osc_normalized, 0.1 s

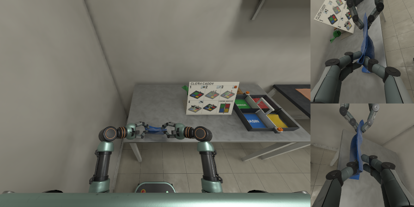R 442 -57 995, 41 73 -55, 80 0 59, 0, tips 0 -10 147, 12 5 148, -12 7 148. L 442 56 994, 41 -73 -55, -81 -1 -59, 0, tips 0 8 144, 12 -8 146, -12 -8 145. Base. Head 0 49. Camera 130 0 1595, 66 0 -75, 0 -100 0

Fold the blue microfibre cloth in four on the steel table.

[-0.010, -0.001, 0.089, -0.001, 0.061, -0.001, 1.00, 0.000, 0.000, 0.000, 0.000, 0.000, 0.000, 0.000, 0.000, 0.000, -0.008, 0.002, 0.082, 0.002, 0.074, 0.002, 1.00, 0.000, 0.000, 0.000, 0.000, 0.000, 0.000, 0.000, 0.000, 0.000, 0.000, 0.000, 0.000, 0.000, 0.000]
